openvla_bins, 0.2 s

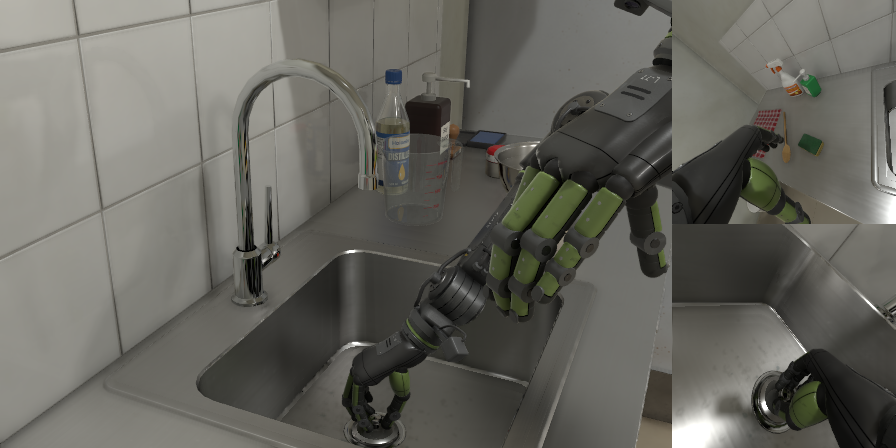R 59 285 1076, -2 94 35, -100 -1 -2, 12, tips 15 34 123, 21 60 125, 4 62 125, -12 55 122, -28 57 109. L 160 33 490, 1 92 38, 95 -13 29, 96, tips 15 12 123, 21 -106 124, 4 -106 125, -13 -107 122, -28 -104 102. Camera 697, -1 -92 -38

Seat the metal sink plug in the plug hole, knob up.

128 126 127 128 128 128 44 128 128 128 128 129 128 128 129 128 128 129 128 128 129 128 128 128 128 128 128 128 255 128 128 128 128 128 128 128 128 128 128 128 128 128 128 128
